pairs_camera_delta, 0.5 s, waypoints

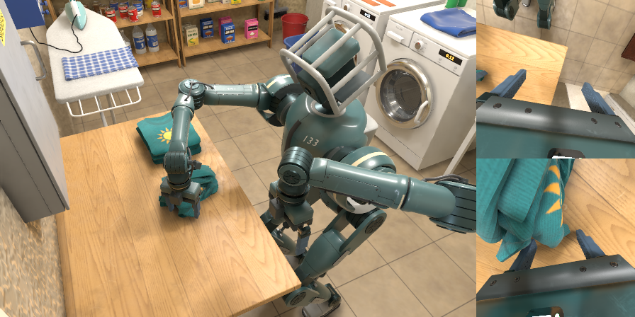R -171 165 1152, 0 74 68, 95 21 -23, 78. L 114 169 860, 0 74 68, 42 61 -67, 110. Base. Camera 928, 0 -74 -68

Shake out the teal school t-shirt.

R: position x=+1 y=+6 z=+6 rotation rx=-0.1 ry=+0.1 rz=+0.0 grip=-14 | L: position x=+0 y=+0 z=+0 | base forward=+0 left=+0 turn_left=+0.0
